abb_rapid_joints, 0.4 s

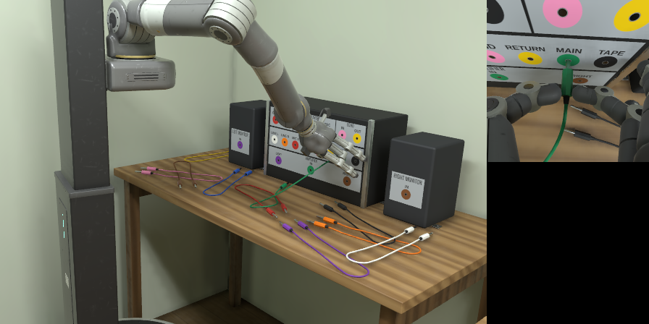R joints 77 84 50 109 4 -18 10, 659 -198 153, 75 17 -64, 22 -98 0, 12, tips 0 -20 158, 30 95 177, 0 15 161, -30 94 176. Torso joints 985. Camera -420 -1528 599, 47 84 -27, 88 -48 3
MoveAbsJ [76.5,83.5,49.8,108.6,3.9,-17.5,10.3], vmax, fine, tool0;
g_MoveTo 12.0;
Set_thumb [0.0,-20.0,158.0];
Set_index [30.3,94.8,176.7];
Set_middle [0.0,15.3,160.8];
Set_ring [-30.3,94.3,176.0];
Set_torso [984.6];

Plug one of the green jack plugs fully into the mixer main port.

MoveAbsJ [79.6,83.8,49.5,111.0,2.4,-17.7,9.7], vmax, fine, tool0;
g_MoveTo 11.7;
Set_thumb [0.0,-18.7,158.0];
Set_index [30.3,117.9,162.8];
Set_middle [0.0,16.4,159.8];
Set_ring [-30.3,119.5,161.2];
